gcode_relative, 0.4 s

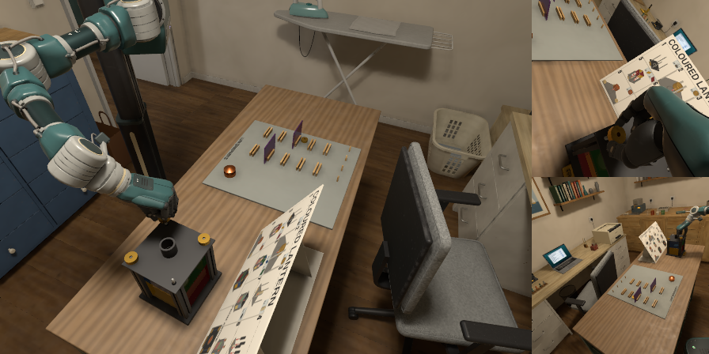R 124 -669 203, 2 -1 -100, 99 11 2, 11, tips 15 28 124, 16 63 126, 6 44 68, -9 36 63, -20 39 54. Base. Camera 289 -1145 769, 10 71 -70, 99 -13 2

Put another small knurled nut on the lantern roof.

G91 G1 X-1.1 Y2.3 Z-5.6 A-1.3 B0.2 C-1.2 S0.0
